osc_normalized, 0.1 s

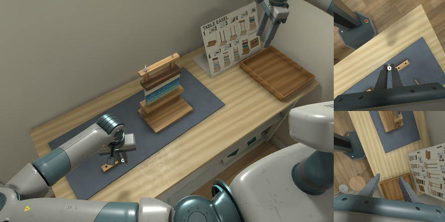R 633 -364 390, -1 0 -100, 97 -25 -1, 69. L 431 352 163, 1 0 -100, 22 98 1, 13. Base. Camera 11 326 1061, 53 -21 -82, -37 -93 -1

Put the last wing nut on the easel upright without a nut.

[0.000, 0.000, 0.000, 0.000, 0.000, 0.000, -0.07, -0.017, -0.162, 0.066, 0.001, -0.002, 0.140, 1.00, 0.000, 0.000, 0.000]
